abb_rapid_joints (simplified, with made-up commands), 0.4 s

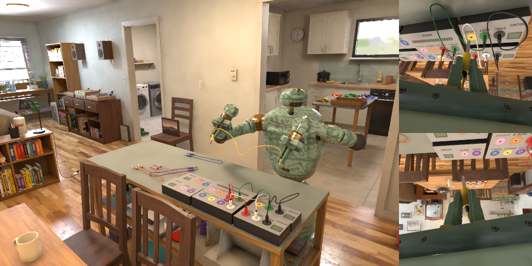R joints 85 33 -29 112 87 -137 78, 641 -249 291, 80 -3 -59, -8 98 -16, 12. L joints 116 43 -77 97 111 -94 59, 640 173 239, 51 -24 -82, 43 90 1, 13. Torso joints 188. Base. Camera 1837 696 758, -72 -64 -28, -66 75 -3
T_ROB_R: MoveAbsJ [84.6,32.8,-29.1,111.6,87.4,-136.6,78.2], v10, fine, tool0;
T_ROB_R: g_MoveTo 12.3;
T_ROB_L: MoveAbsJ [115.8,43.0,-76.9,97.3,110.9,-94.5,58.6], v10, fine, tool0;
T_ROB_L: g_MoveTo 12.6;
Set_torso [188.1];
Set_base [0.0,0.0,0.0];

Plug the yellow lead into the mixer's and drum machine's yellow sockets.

T_ROB_R: MoveAbsJ [87.7,37.5,-35.0,106.0,103.6,-142.4,95.8], v150, fine, tool0;
T_ROB_R: g_MoveTo 0.5;
T_ROB_L: MoveAbsJ [115.8,43.0,-76.9,97.4,110.9,-94.5,58.7], v10, fine, tool0;
T_ROB_L: g_MoveTo 0.3;
